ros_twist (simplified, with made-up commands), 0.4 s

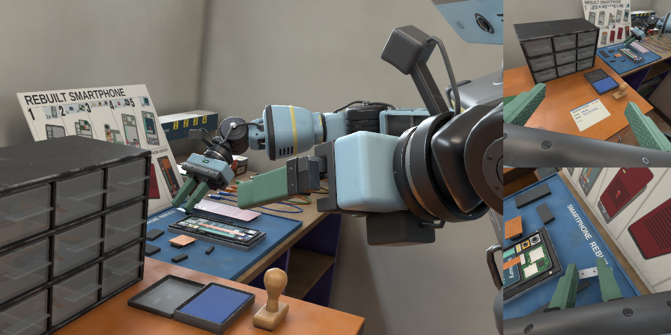R 697 -288 33, 35 64 -69, 87 -49 -1, 26. L 371 445 289, 64 -64 -42, -74 -66 -12, 110. Base. Camera 340 923 419, 17 -96 -22, -97 -20 10

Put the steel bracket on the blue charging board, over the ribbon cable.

right_twist: {linear: {x: -0.071, y: 0.050, z: 0.044}, angular: {x: -0.03, y: 0.00, z: -0.58}}
right_gripper: {position: 0.023}
left_twist: {linear: {x: 0.000, y: 0.000, z: 0.000}, angular: {x: 0.00, y: 0.00, z: 0.00}}
left_gripper: {position: 0.110}
cmd_vel: {linear: {x: 0.000, y: 0.000}, angular: {z: 0.000}}
